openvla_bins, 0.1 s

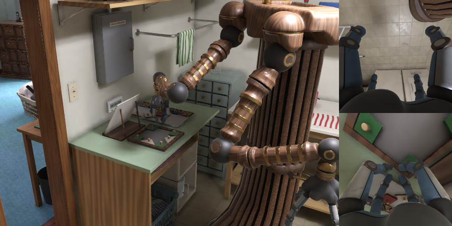R -63 45 2151, 0 92 39, -84 -22 50, 30, tips 0 -24 178, 25 0 179, 0 25 179, -25 0 179. L 534 382 1204, -1 92 40, -23 -39 89, 195, tips 0 110 179, 110 0 179, 0 -110 179, -110 0 179. Base. Camera 959, 1 -92 -39

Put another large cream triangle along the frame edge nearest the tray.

119 120 148 128 106 119 40 128 128 128 128 128 128 128 128 128 128 128 128 128 128 128 128 128 128 255 128 128 128 128 128 128 128 128 128 128 128 128 128 128 128
